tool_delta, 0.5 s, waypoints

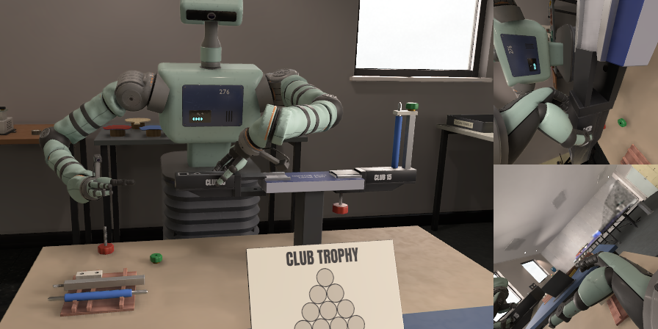R -304 307 1113, 95 -13 -29, -31 -9 -95, 81, tips 13 -10 103, 18 89 104, 3 90 105. L -63 276 1075, -65 75 -12, 18 0 -98, 34, tips 13 -13 104, 17 -59 105, 4 -60 105. Base. Camera 498, 0 22 98, 100 -2 0

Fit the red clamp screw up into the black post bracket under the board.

R500500500500500500500 L542499464500500500485t502466489i500522493m500512496 B500500500
